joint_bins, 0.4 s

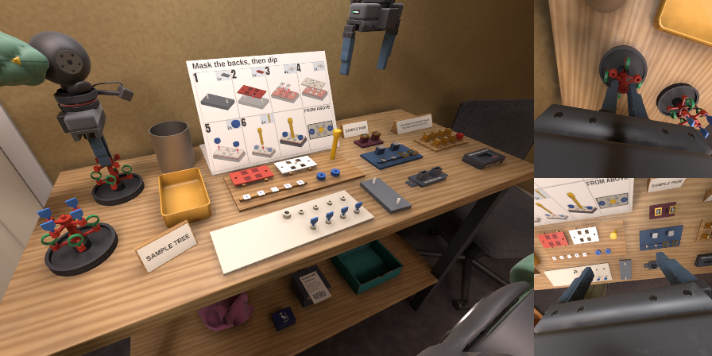R joints -2 112 22 110 -62 99 -153, 574 -547 266, 0 0 -100, 0 -100 0, 110. L joints 118 31 -110 103 -68 80 -29, 742 47 96, 0 0 -100, -100 9 0, 18. Torso joints 475. Camera 137 -46 391, 71 -39 -58, -48 -88 0

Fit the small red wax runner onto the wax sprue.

128 128 128 128 128 128 128 255 127 128 128 129 127 127 129 66 128
